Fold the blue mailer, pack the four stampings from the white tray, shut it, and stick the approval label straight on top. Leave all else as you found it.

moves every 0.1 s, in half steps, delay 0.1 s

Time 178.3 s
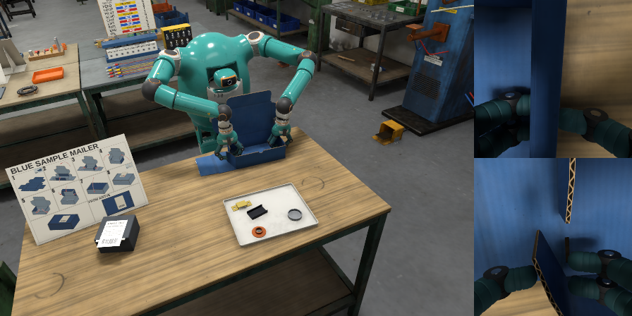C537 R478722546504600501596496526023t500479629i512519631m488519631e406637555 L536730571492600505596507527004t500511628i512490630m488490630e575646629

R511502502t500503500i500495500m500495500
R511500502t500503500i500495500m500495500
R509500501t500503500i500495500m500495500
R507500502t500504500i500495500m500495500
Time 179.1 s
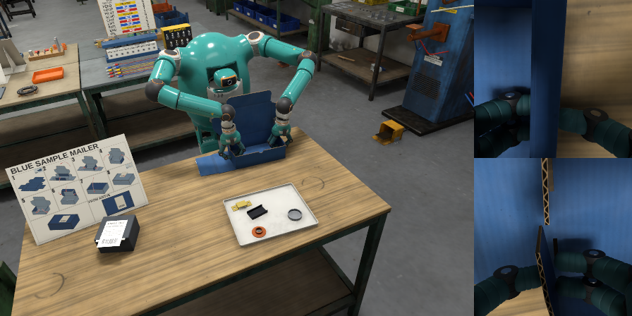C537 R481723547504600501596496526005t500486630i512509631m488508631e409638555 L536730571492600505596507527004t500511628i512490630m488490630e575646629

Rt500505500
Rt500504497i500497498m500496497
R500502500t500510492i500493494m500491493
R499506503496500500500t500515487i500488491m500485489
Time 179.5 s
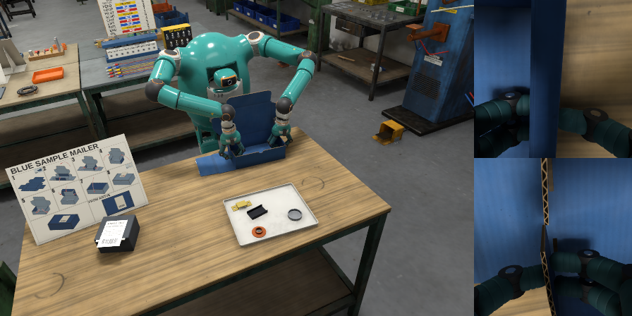C537 R482723547504600501596496526000t500489630i512505631m488507631e409638555 L536730571492600505596507527004t500511628i512489630m488489630e575646629

R500510504491500499500t500515488
R498514505489500498500t500516489i500486492m500484490
R494516507488502496500
R493516505490502497500
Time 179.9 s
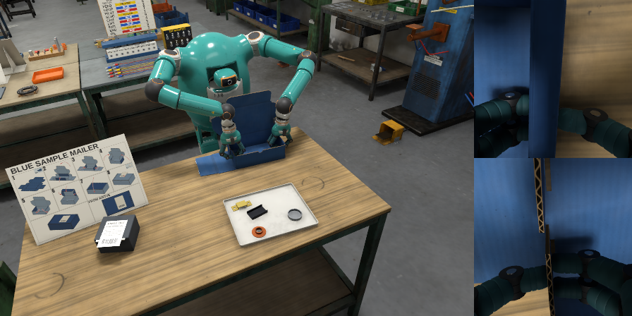C537 R482724548505600494596496527000t500490628i512505629m488506630e409638555 L536730571492600505596507527004t500510628i512489630m488489630e575645629

R493516505493502498500
hold
R494512502
hold
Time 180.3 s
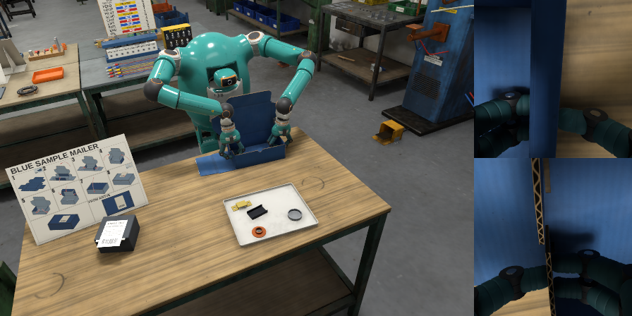C537 R482724549507599489596496526000t500490628i512505629m488506630e408638555 L536730571492600505596507527004t500510628i512489630m488489630e575646629

hold
L500504500
L500508500
L500514500
L500518500
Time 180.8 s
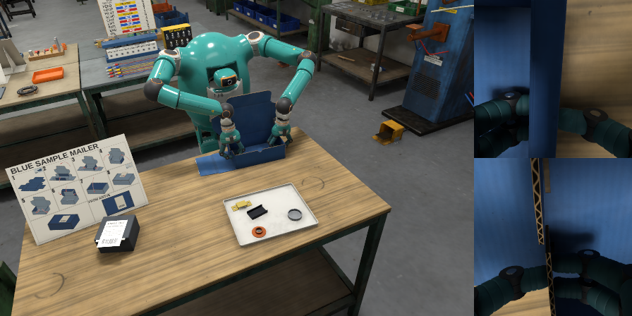C537 R482724549507599489596496526000t500490628i512505629m488506630e408638555 L536731571492600505596507527004t500510628i512489630m488489630e575646629

L500520500
L500524500t500485490m500513493
hold
hold
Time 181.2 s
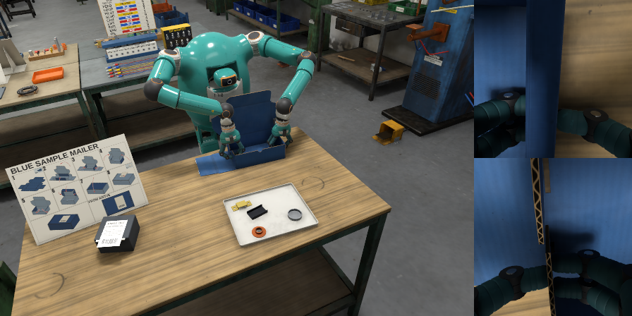C537 R482724549507599489596496526000t500490628i512505629m488506630e408638555 L536731571492600504596507527005t500510626i512489629m488489628e575646629

hold
R494508500505500502500t500508495i500492496m500492495 L500516500
R496502500508500503500t500500501i500499500m500499500 L500510500
R495498498510500505500t500498500i500501500m500501500
R499494498512500504500t500497500i500503500m500502500e507494502
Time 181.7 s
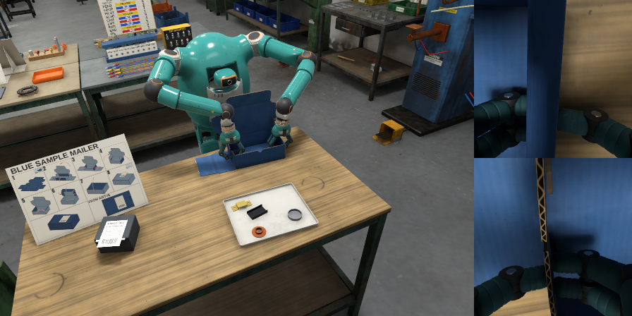C537 R481724549505600493596497526000t500490629i512505630m488506630e408638555 L536731571492600505596507527004t500510627i512489629m488489629e575646629

R513490499513500499500t500496499i500504500m500503500
R526488501510500498500t500492501i500510500m500510500
R533492502508500493500t500487502i500515501m500515500
R537494503505500490500t500487502
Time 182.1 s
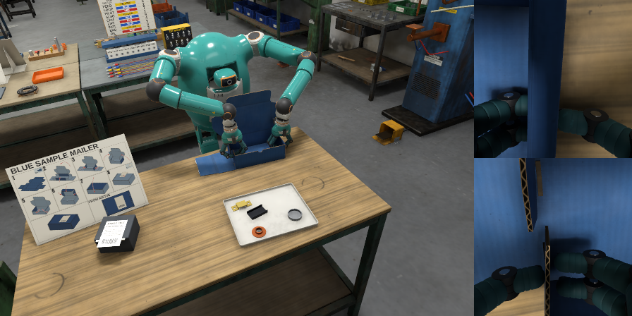C537 R485722549506600502596494526011t500483629i512511630m488512630e411638555 L536731571492600505596507527004t500510627i512489629m488489629e575646629

R540496504t500490501m500508500
R543500505501500497500t500493500i500504500
R543502507t500496500
R537502507t500499499
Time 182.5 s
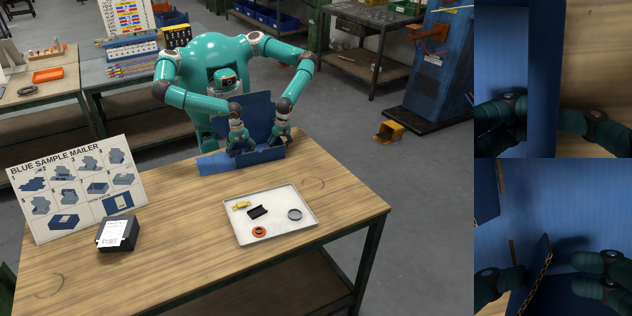C537 R494721550510599503596489526035t500470631i512522631m488522630e416639555 L536731571492600505596507527004t500510627i512489629m488489629e575646629

R522500502t500501499
R504502499t500503498
R474498493t500504499
R446494488t500504499e451482495
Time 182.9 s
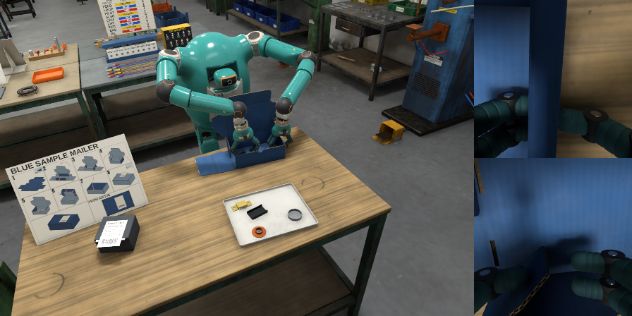C537 R497721551510599503596489526035t500471629i512522631m488522630e420640556 L536731571492600505596507527004t500510627i512489629m488489629e575646629

R435490486t500503500
R436482490
R454456498t500503500
R476434505
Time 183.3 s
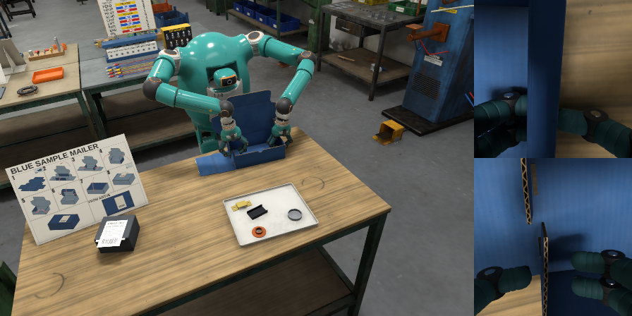C537 R483717549510599503596489526031t500474629i512522631m488522630e408636555 L536731571492600505596507527004t500510627i512489629m488489629e575646629

R491454505t500502500
R498486501
hold
hold
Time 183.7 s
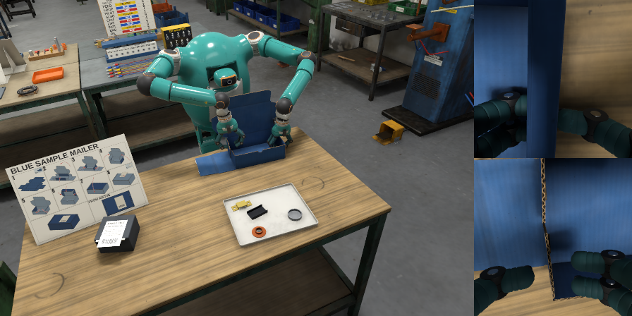C537 R481709550510599503596489526029t500476629i512522631m488522630e403631556 L536731571492600505596507527004t500510627i512489629m488489629e575646629

R502502499
hold
hold
R504502499
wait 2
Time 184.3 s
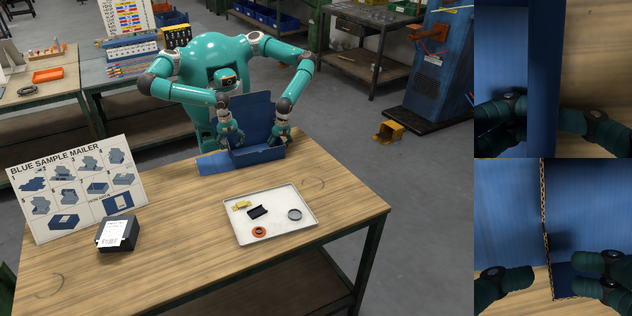C537 R481709550510599503596489526029t500476629i512522631m488522630e403631556 L536731571492600505596507527004t500510627i512489629m488489629e575646629

hold
R469502510502502527500t500491501i500509500m500509500
R442504522504502554500e551478500
R444508521504500554500e558484501
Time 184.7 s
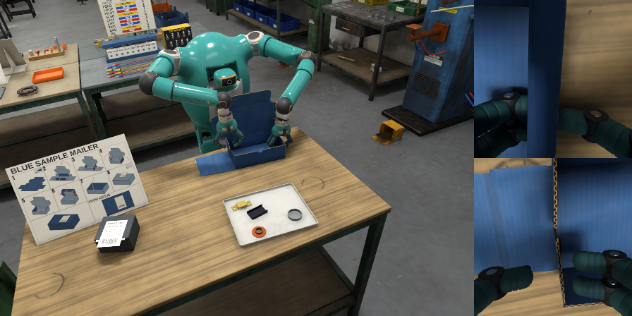C537 R476709551497600504597502525036t500473630i512526631m488526631e405630556 L536731571492600505596507527004t500510627i512489629m488489629e575646629

R457514516504500544500i500504500
R476520509504500526500
R490528502
R497528499
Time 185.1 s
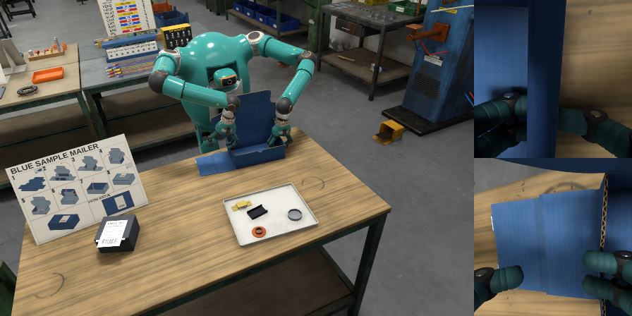C537 R468712555470595507593527526047t500467630i512531631m488531630e415630556 L536731571492600505596507527004t500510627i512489629m488489629e575646629

R500524500
R502522499
R499522498m500504502
R497522497t500500499m500506503
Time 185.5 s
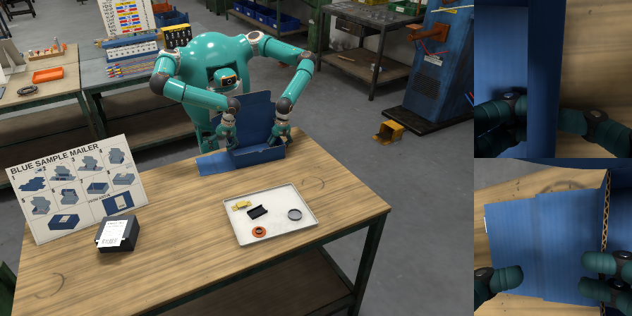C537 R468715555472596506593526526044t500467630i512529629m488527628e416632556 L536731571492600504596507527004t500510627i512489629m488489629e575646629

Ri500503502m500507504
Ri500505503m500509506
Rm500510506
Ri500506503m500511506 Lt500489493i500510495m500510495
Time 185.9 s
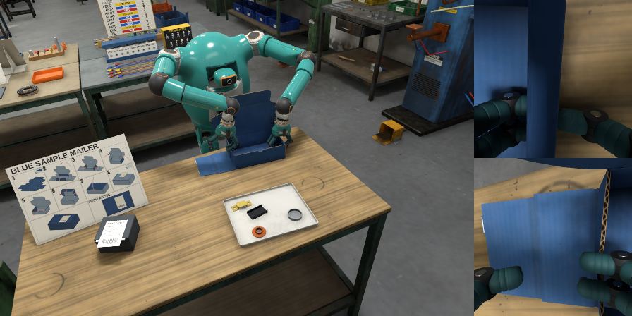C537 R468716555473596507593525526043t500467629i512528628m488527628e415632556 L536731571492600505596507527004t500510627i512489629m488489629e575646629

Ri500507504m500512506 Lt500496498i500504499m500504499
Ri500508504m500512506 Lt500501500i500499500m500499500
Ri500508505m500513506 Lt500502500i500498500m500498500
Ri500508505 Lt500503500i500496500m500496500
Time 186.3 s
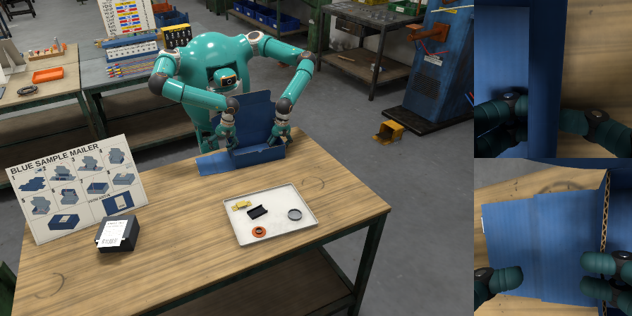C537 R468715555473596507593524527045t500467629i512529629m488530630e415632556 L536731571492600505596507527006t500511627i512488629m488488629e575646629

Ri500508505m500511505 Lt500503500
R495522493i500508504
Ri500508504 Li500499500m500499500
Rm500505503
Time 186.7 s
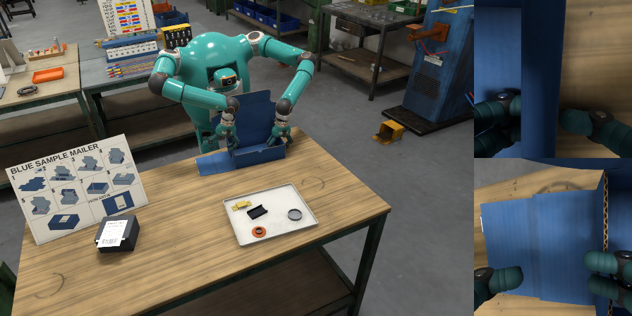C537 R469715555474596507593523527050t500467629i512532631m488537632e414632556 L536732572492600505596507527012t500514627i512485629m488485629e575647629

Rm500502503
Ri500505503m500497501
Ri500504503m500494500
Rm500492499 L501500497
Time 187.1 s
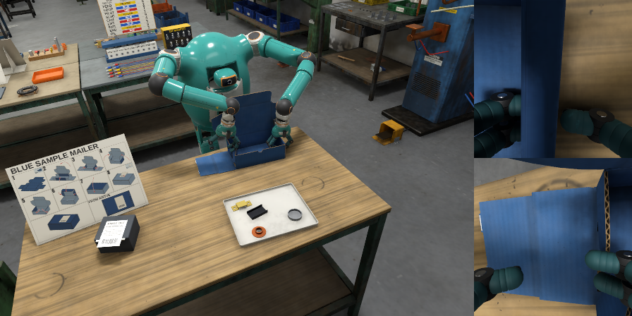C537 R469715555474596507593524527053t500467629i512534631m488542634e415632556 L536732571492600505596507527013t500515627i512484629m488484629e575647629

Rm500490498
Rt500500501i500503503m500490498
Ri500503502m500490498 Li500501500
Rm500492499 Lm500501500
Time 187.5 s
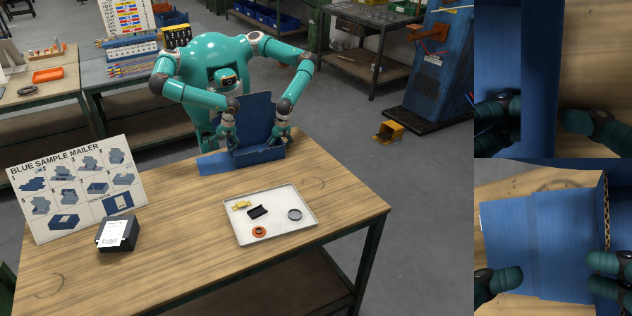C537 R469715555474596507593523527050t500467630i512533632m488535632e415632556 L536732571492600505596507527013t500515627i512484629m488484629e575647629

Ri500502502m500493499
L500504496
Rt500500499
Ri500502502m500499501
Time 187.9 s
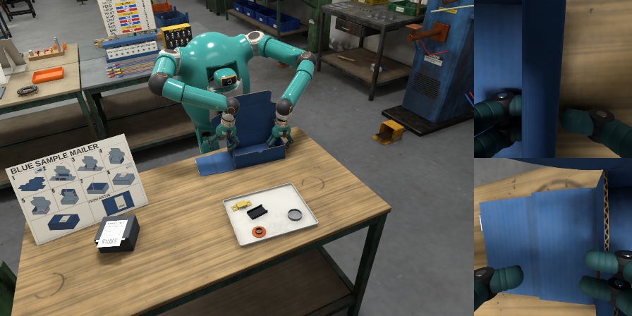C537 R469715555474596507593524527046t500467630i512532631m488528629e415632556 L536732571492600505596507527013t500515627i512484630m488484629e575647629

Ri500502501
Rm500501502 Li500501499
Rm500502502
Rm500503502
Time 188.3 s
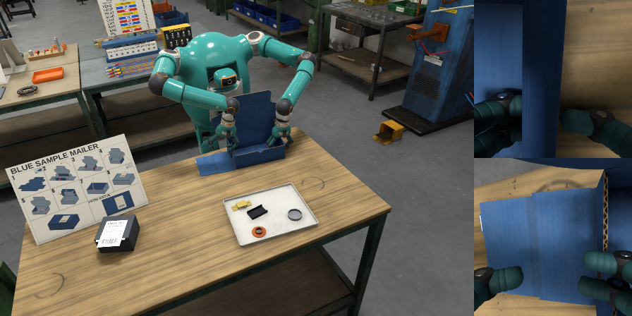C537 R469715555474596507593524527045t500467629i512531631m488528629e415632556 L536732571491600505596507527013t500515627i512485629m488484629e575647629

Rm500504503 Lm500501499
Ri500504502 L498498501510500498500i500501500
Rm500503502 L495490504523502493500
L494486507533504496500m500501500
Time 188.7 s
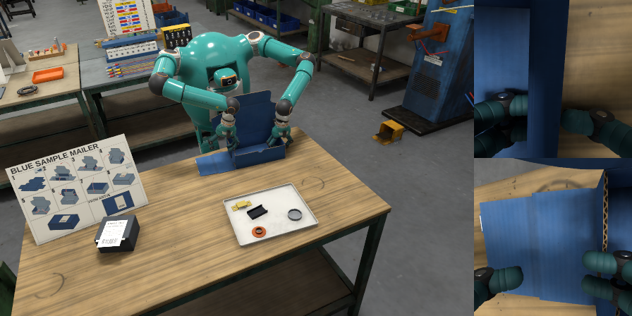C537 R469715555474596506593524527047t500467629i512531630m488531631e415632556 L536732572493599510596504528013t500515627i512485629m488485629e574647628

Rm500501501 L495484510536502503500
Ri500504502 L496486512535500508500
R493520498499504509500 L496486512533500509500
L495490510529500508500
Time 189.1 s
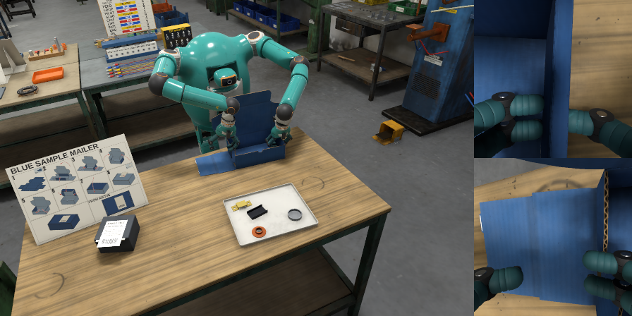C537 R469715555474596506593524527048t500467629i512531630m488533631e415632556 L534728575491593536596500527013t500515627i512485629m488485629e565648621

R492520497 L497494508522500507500
Rm500498500 L498498505514500503500i500499500
L499502503
hold
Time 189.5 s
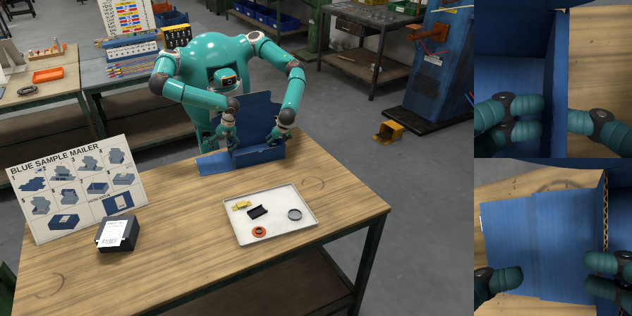C537 R469715555474596506593524527048t500467629i512532630m488533631e415632556 L534726577487587548596500527013t500515627i512485629m488485629e559651617

Rm500498501 Li500501500
Ri500504503m500498501 Lt500502502i500499501m500499501
Li500503501
Rm500497501 L501504497t500502502i500504501m500498501
L501506497m500499501
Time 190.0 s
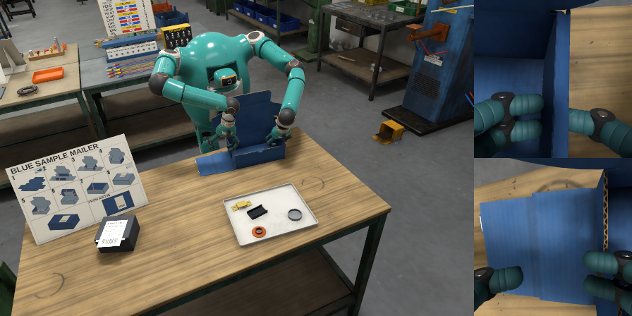C537 R469715555474596506593524527048t500467629i512532630m488532631e415632556 L534726577487587548596500526014t500516628i512485630m488484630e559651617

L501508497t500499500i500500499m500501500
L501508497t500495498i500501498m500503499
Lt500493497i500503498m500506498
Lt500493497i500505498m500505498
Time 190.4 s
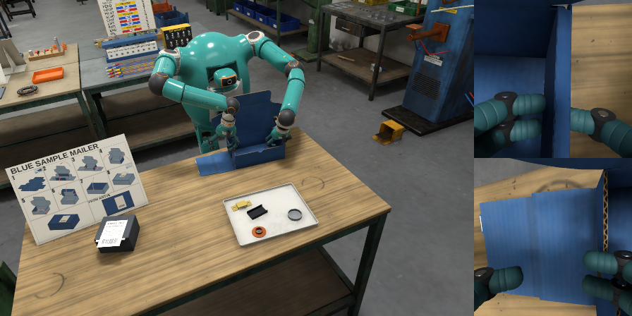C537 R469715555474596506593524527047t500467629i512532630m488531631e415632556 L533727577487587548596499526013t500516629i512486630m488484630e559652617

Ri500505503 Li500505498m500505498
Rm500499501 Lt500495498i500505499
Lt500495498m500503499
L499504496m500503499
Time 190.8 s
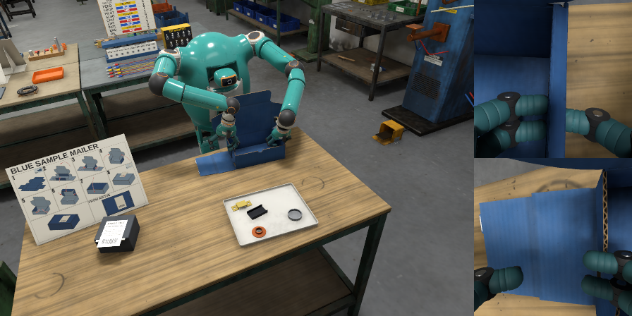C537 R469715555474596506593524527047t500467629i512532631m488531631e415632556 L534727577487587548596499527005t500512628i512490629m488489628e559652617

Rm500500501 L499508498t500494497i500504498m500503499
L499512498i500505498m500503499
L499516496t500494498
L499518496
Lm500503499
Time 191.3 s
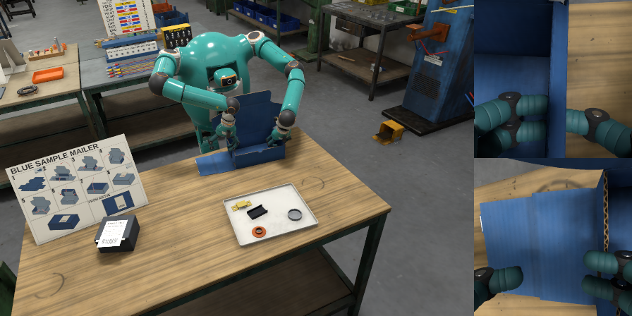C537 R469715555474596506593524526047t500467629i512532631m488531631e415632556 L534728577487587548596499527005t500511627i512490629m488489628e558653617

Rm500500501
hold
hold
Rm500500501 L497514499
Ri500504502 L497520499
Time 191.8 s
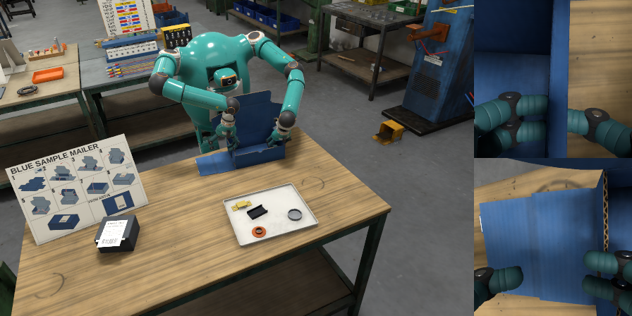C537 R469715555474596507593524526047t500467629i512532631m488531631e415632556 L534729577487587548596499527005t500511628i512490629m488489628e558653617

L497524499
Rm500500501 L497524499
hold
hold
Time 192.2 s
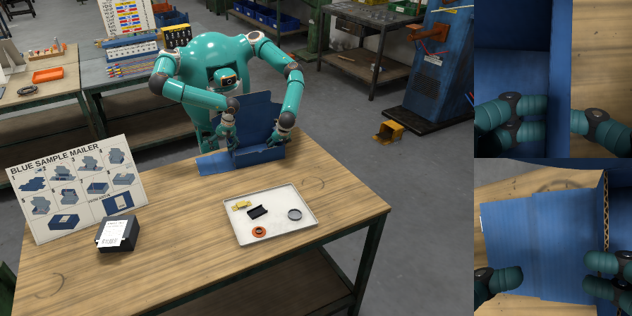C537 R469715555474596506594524526048t500467629i512532630m488532631e415632556 L534731577488588547596499527005t500512628i512490629m488490628e558654617

Ri500503503 L498520501
hold
L498518501
L498518501505500502500
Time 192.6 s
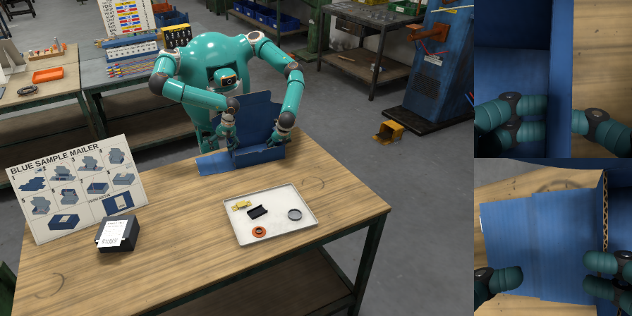C537 R469715555474596507594524526047t500467629i512531630m488532631e415632556 L534731577488588546596499527005t500512628i512490629m488490628e558654617

hold
L498518501515500505500
Ri500505503 L498518501526500507500
L498520501528500506500
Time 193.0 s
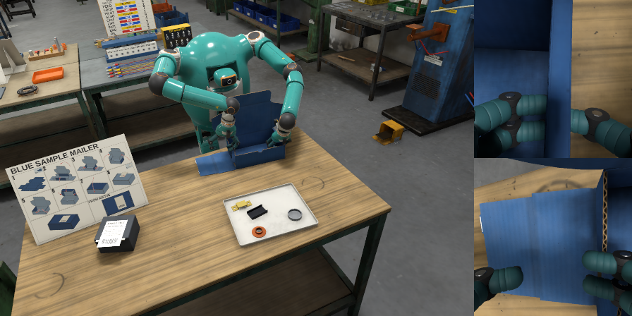C537 R469715555474596506594524526047t500467629i512531630m488532631e415632556 L534731577486586549596500527005t500512628i512490630m488490629e557655617

L498522501529502508500
Ri500505503 L499524503529502508500t500492496i500506498m500504499
L494524517528500506500t500492495
R502504495500500500500m500500499 L501504497500500500500i500504498
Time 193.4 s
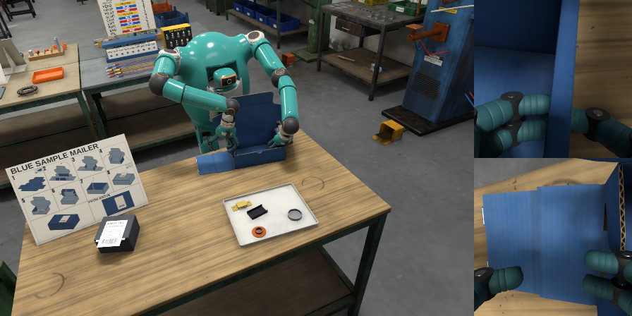C537 R468716555473596507594525525048t500467629i512534632m488531632e415633556 L535730573484582555596500527005t500513631i512492630m488490629e542659611

hold
Ri500500501 Lm500504498
Ri500499500 Li500505498
Ri500498499
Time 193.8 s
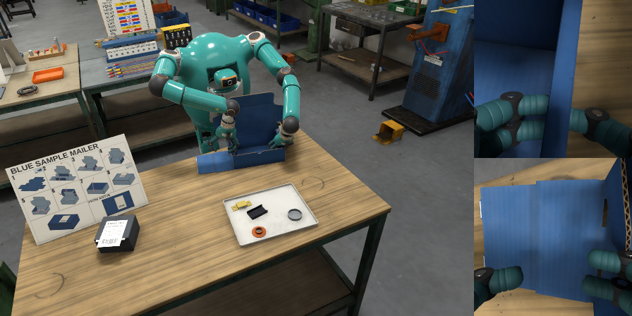C537 R469717554473596507594524525049t500467629i512536633m488531631e414633555 L536730571485584552596501527005t500512630i512491630m488489630e548657612

Ri500497498
Ri500497498
R500506500
hold
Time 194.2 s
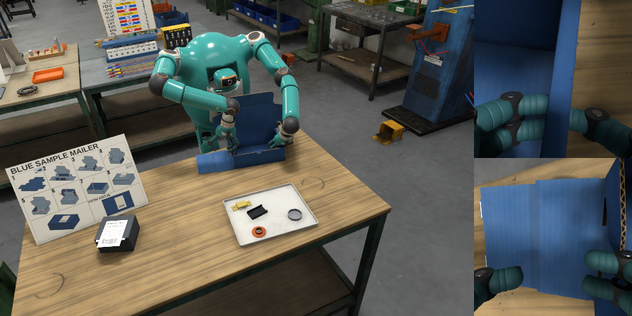C537 R469716554473596506594525525048t500467629i512533631m488531631e415632556 L535730572484583553596501527005t500512630i512491630m488489629e546657612

Rm500501500
Lt500494496i500504498
Lt500497498i500502499m500502499
Lt500501500i500499500m500499500
Lt500502500i500498500m500498500
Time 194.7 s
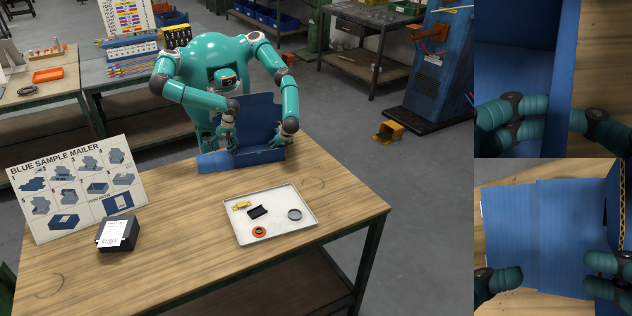C537 R468716554473596507594525525048t500467629i512532631m488532631e415632556 L535730572484583554596501527005t500512630i512491630m488489630e545658612

Lt500503500i500497500m500497500
Lt500504500i500496500m500496500
Lt500504499i500495500m500495500
hold
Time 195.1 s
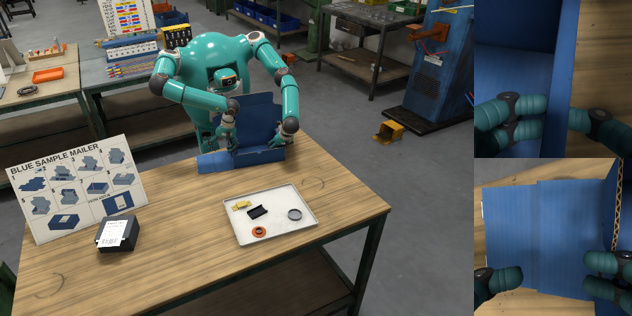C537 R468716554473596507594525525048t500467629i512532631m488532631e415632556 L535730572484583554596501527011t500515630i512488630m488486630e546658612

Lm500499501
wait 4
Li500500501
hold
hold
Rm500499500 L499496503t500505500i500494500m500494500
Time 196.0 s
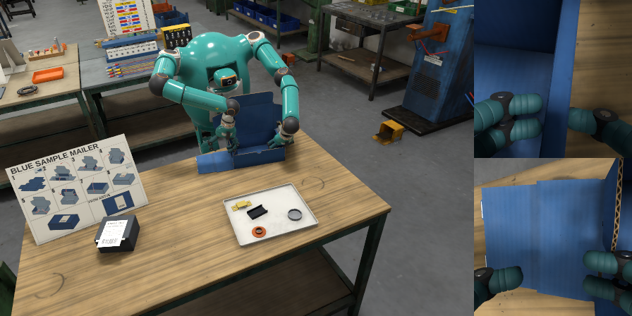C537 R469716554473596507594525525048t500467629i512532631m488532631e415633556 L535730572484583554596501527017t500518629i512484631m488484631e546658612

L501488502502500499500
L501482497490504497500t500505500
L502476493479510495500
L502474493469510492500
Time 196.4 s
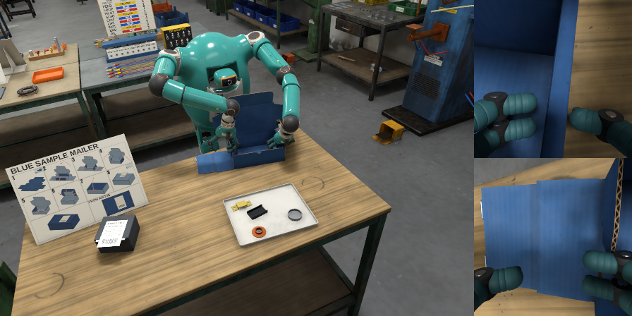C537 R468716554473596507594525525047t500467629i512531631m488531631e415633556 L535728572486585551597500526027t500523629i512479631m488479631e550655613

Rm500501500 L501478487460510490500
L502480484456510491500e562452538
L502488489473506496500
hold
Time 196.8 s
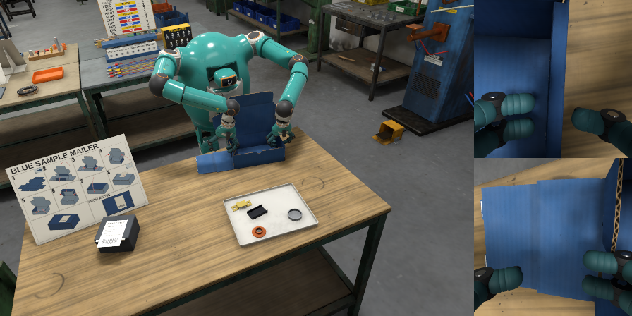C537 R469716554473596507594525525047t500467629i512532631m488531631e415633556 L536722569496597526598500518029t500524629i512478631m488478631e565645621

hold
hold
hold
hold
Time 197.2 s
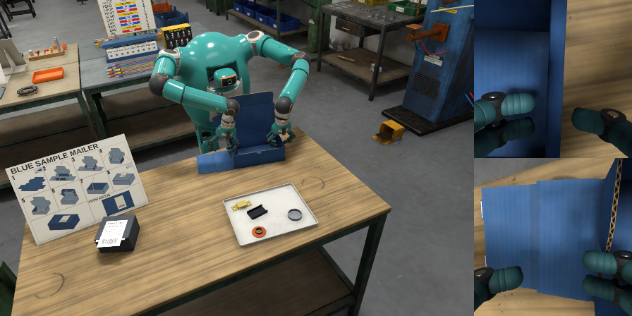C537 R469716554473596507594525525047t500467629i512531630m488532631e415633556 L536722568496597522599500517029t500524629i512478631m488478631e566644622

L499500503
hold
Ri500502501 L501500502
hold
hold
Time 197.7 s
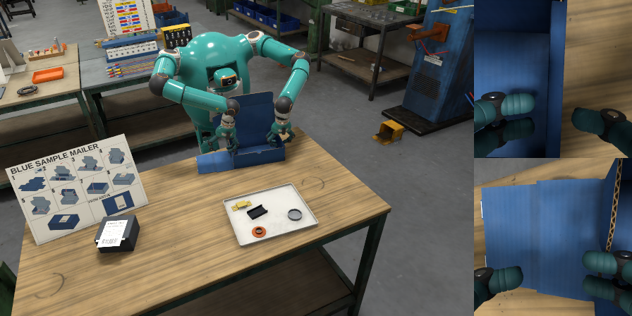C537 R469716554473596507594525525047t500467629i512531630m488532631e415632556 L536722568496597522599500517029t500524629i512478631m488478631e566644622

R498494501500500500500i500501501m500499500 L499494498498500501500
R492454497502502493500t500508500i500496500m500495500 L496456491492500501500t500508502i500491500m500492500
R486416492502504482500t500509501 L488418481485500501500t500513506i500483510m500483510
R471436485500508461500t500507500m500495500 L457424476481500496500t500517514i500479516m500479516
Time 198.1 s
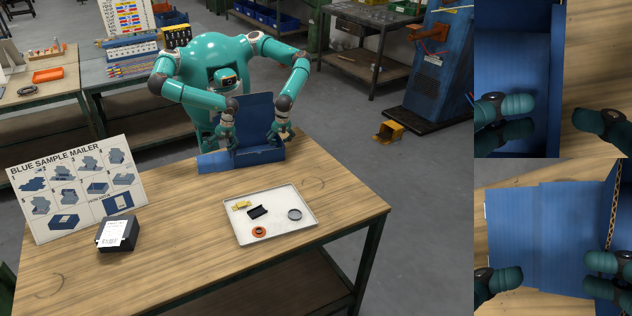C537 R468712554475597508594522525046t500468629i512532631m488531631e412630556 L536718567496598520599501517031t500525630i512477631m488477631e568642623

R450484481503512445500i500495500m500495500 L423456474482500492500t500516514i500484514
R422522474502510456500t500502500i500495500m500495500 L413496473483500489500m500492507e457484467
R405544474501506476500i500495500 L422530476485500489500
R414572484500502489500t500502499i500497499m500497499e423520527 L457568489
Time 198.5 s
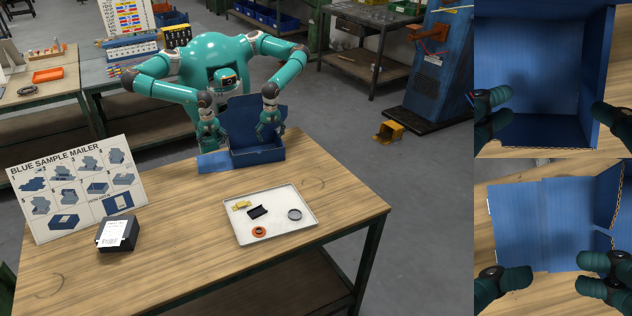C537 R458706550507599509598491518033t500475629i512526631m488525631e383628560 L522707561501600506599498517072t500544644i512455646m488456646e563634619

R436590488t500500499i500498500m500499500e459528516 L489590498
R461590493t500502498i500496499m500496499e486536503 L503586501
R481576495500500500500t500508496i500492497m500492497 L500564500
R493560498t500500501i500500501m500501500 L498552501
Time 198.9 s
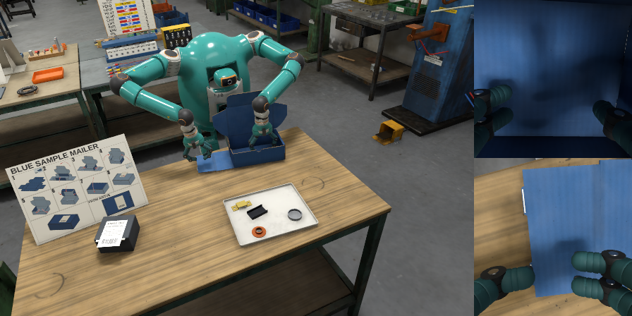C537 R443723547512599509598487517028t500477628i512522630m488522630e372634564 L517724560503600503598496517073t500546645i512455647m488455646e558643616

R500540500t500498502m500503501 L500534500
R501522502 L505530502
Li500498501m500497501
R501504497i500501500 Li500497501
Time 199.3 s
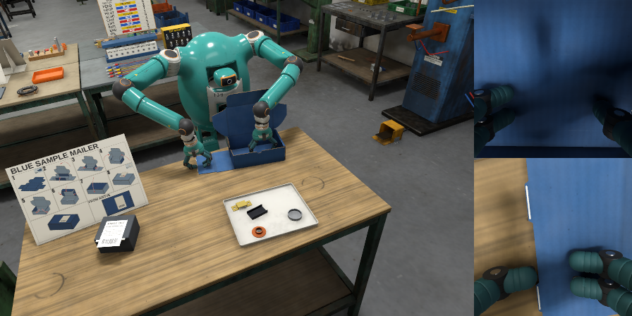C537 R442733547512599509598486518026t500478628i512521631m488522630e374639564 L516729560501600501599499517071t500545645i512457645m488457645e558647616

Rt500497502 Li500497502m500496502
Lt500501500i500496502
R501506497t500497503
R501510497t500496503m500501501 Lm500495502
